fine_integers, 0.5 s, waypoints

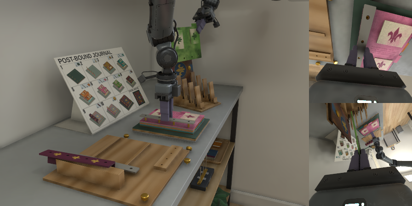R 464 -350 1159, 12 76 -63, -93 32 21, 7. L 426 136 887, -1 0 -100, 0 -100 0, 23. Base. Camera 87 997 1220, 39 -87 -29, -91 -41 -1
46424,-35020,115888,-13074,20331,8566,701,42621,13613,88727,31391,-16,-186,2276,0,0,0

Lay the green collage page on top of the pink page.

46433,-35028,115919,-13062,20307,8582,0,42621,13616,87447,31390,120,-186,1376,-2,-1,-1
